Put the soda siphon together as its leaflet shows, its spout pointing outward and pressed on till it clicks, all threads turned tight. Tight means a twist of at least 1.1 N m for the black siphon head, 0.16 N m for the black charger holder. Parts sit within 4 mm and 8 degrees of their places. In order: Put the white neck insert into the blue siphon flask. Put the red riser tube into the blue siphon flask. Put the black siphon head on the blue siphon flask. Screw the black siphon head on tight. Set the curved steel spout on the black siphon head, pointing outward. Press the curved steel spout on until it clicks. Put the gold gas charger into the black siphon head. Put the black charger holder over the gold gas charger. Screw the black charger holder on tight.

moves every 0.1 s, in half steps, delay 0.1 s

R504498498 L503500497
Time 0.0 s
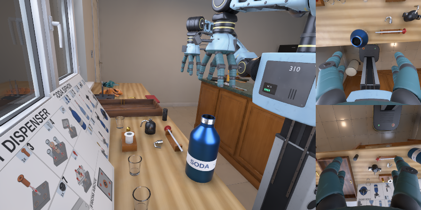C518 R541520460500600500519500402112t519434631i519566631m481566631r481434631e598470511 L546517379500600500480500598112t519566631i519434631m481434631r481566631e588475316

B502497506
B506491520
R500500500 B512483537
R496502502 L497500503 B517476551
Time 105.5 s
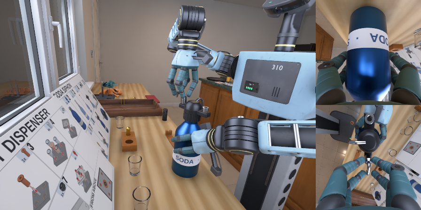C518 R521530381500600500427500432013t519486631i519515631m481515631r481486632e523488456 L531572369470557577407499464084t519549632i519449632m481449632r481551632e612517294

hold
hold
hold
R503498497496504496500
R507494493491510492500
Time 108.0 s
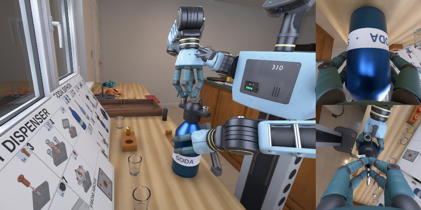C518 R526530375510599488422500438000t519494630i519506630m481510631r481490632e522491456 L531572369470557577407499464084t519549632i519449632m481449632r481551632e612517294

Rt500499500i500499499m500494498r500507497
hold
R501502501500498500500
R501502501500492500500
R501504501499490499500
R501506501
R500508500
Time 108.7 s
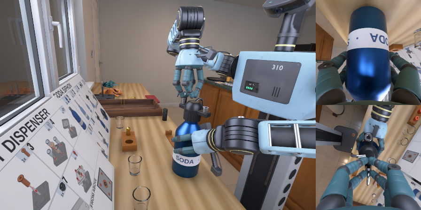C518 R526530375510599489423500436000t519493630i519507630m481510632r481490632e522491456 L531572369470557577407499464084t519549632i519449632m481449632r481551632e612517294

R501512499500498500500
R501516499500498500500t500502499i500497499
R501520499
R500522500t500502500
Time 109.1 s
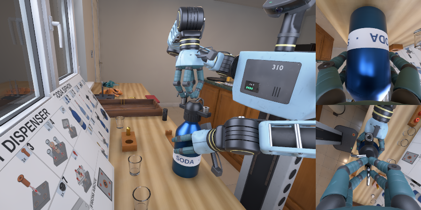C518 R527530375510599489425500434000t519493630i519507630m481510631r481490631e522491456 L531572369470557577407499464084t519549632i519449632m481449632r481551632e612517294

R500526500t500502500
R501528499
R501528499
R499528499
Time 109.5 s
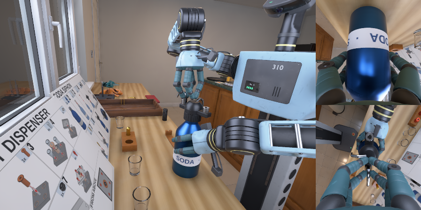C518 R527531375509599489425499434000t519494630i519507630m481510631r481490631e522491456 L531572369470557577407499464084t519549632i519449632m481449632r481551632e612517294

R499528499
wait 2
R500518500
R499510501
R499502501
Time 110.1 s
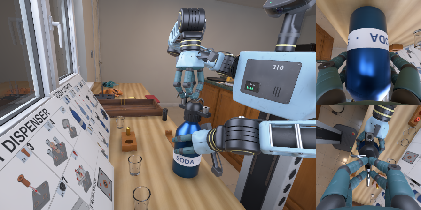C518 R527531375509599489425499434000t519494630i519507630m481510630r481490630e522491456 L531572369470557577407499464084t519549632i519449632m481449632r481551632e612517294

R499498501i500497499
R500498500t500497500i500501500m500498499r500503499
Rt500490501i500509501m500506500r500494500
Rt500485501i500514501m500511500r500489500
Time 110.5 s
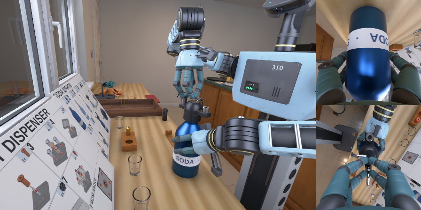C518 R526530375510599489425500434000t519492631i519508630m481511631r481489631e522491456 L531572369470557577407500464084t519549632i519449632m481449632r481551632e612517294

R501500501i500513501m500512500r500488500
Rt500493500
Rt500495500m500504500r500496500
Rt500495500m500501500r500499500
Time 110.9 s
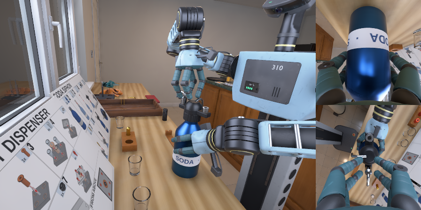C518 R526530375510599489425500434024t519481631i519521631m481522631r481478631e522491456 L531572369470557577407499464084t519549632i519449632m481449632r481551632e612517294

R500500503
R500492503t500496501
R500482503t500496501e504486498
R500466503500502500500
R500454503500506500500t500501500
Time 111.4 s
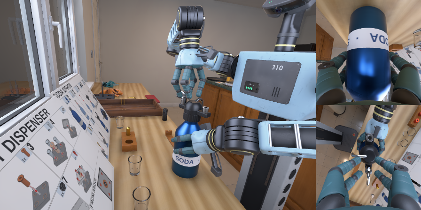C518 R526529375510599489425500434030t519476631i519522631m481522631r481478631e522491456 L531572369470557577407499464084t519549632i519449632m481449632r481551632e612517294

R500454506503522500500t500502500
R500464508504538501500
R500476511509558503500
R499486513510572501500t500501500
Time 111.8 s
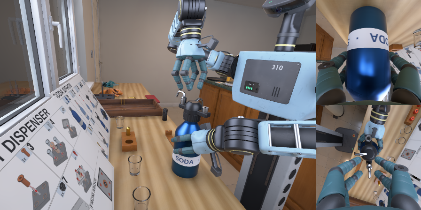C518 R526522375509599489419501442029t519477631i519522631m481522631r481478631e524487456 L530572369470557577407499464084t519549632i519449632m481449632r481551632e612517294

R498492514511580503500
R496494516511584503500
R496496516511584503500e511474503
R496496516510584501500
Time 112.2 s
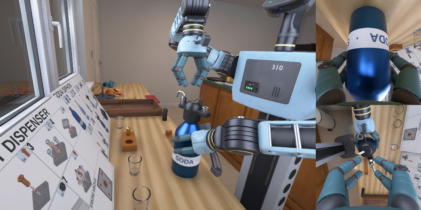C518 R526520377504600492402502480028t519478631i519522631m481522631r481478631e525483456 L530572369470557577407499464084t519549632i519449632m481449632r481551632e612517294

R496496516510584501500
R498494514510580501500
R499496513510568501500
R499496510507550501500
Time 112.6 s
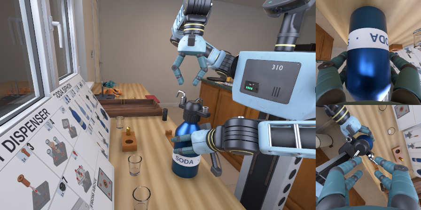C518 R525520380501600497404502526028t519478631i519522631m481522631r481478631e527480457 L530572369470557577407499464084t519549632i519449632m481449632r481551632e612517294

R499498507504530501500
R500498506503516500500
R500500503
hold
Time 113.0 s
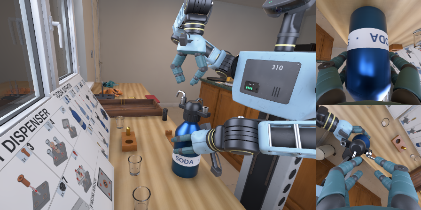C518 R525519381500600500412500547028t519478631i519522631m481522631r481478631e527478456 L530572369470557577407499464084t519549632i519449632m481449632r481551632e612517294

hold
hold
R486492512501510499500t500493500i500507500m500507500r500493500
R468482519503526497500
